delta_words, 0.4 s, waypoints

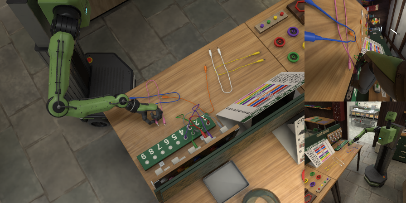R -72 1652 529, 40 64 -65, 86 -2 51, 1, tips 17 35 106, 19 58 108, 7 44 63, -10 43 56. Base. Camera 2512, -5 93 36, 100 6 0

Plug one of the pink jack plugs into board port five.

R right 8 up 5 near 11 tipaway 21 ccw 7 tipleft 4 close 1t501504498i500496498m500500500r500500500 B500500500
